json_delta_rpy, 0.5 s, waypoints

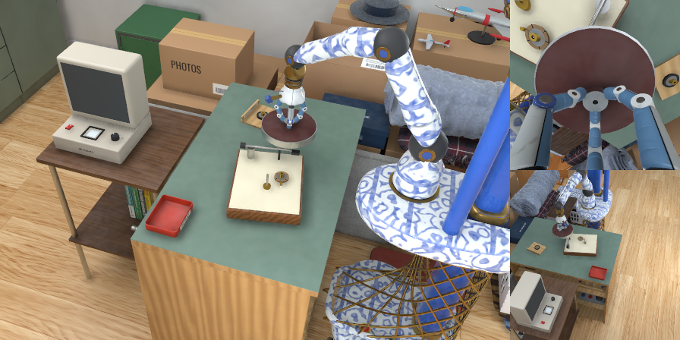R 509 -108 1017, 1 1 -100, 24 -97 -1, 29, tips 0 -23 146, 19 11 146, -19 11 146. Base. Camera 227 1250 2070, 21 -70 -68, -95 -31 3

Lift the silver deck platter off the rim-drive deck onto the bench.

{"arm": {"position": {"x": -3.6, "y": -104.1, "z": -37.7}, "rotation": {"roll": -0.5, "pitch": 0.1, "yaw": 0.0}, "grip": 0.10, "thumb": {"thumb_x": 0.0, "thumb_y": 31.7, "thumb_z": -18.8}, "index": {"index_x": -37.2, "index_y": -21.9, "index_z": -29.9}, "middle": {"middle_x": 37.5, "middle_y": -21.8, "middle_z": -29.8}}, "base": {"forward": 0.1, "left": -0.1, "turn_left": 0.0}}
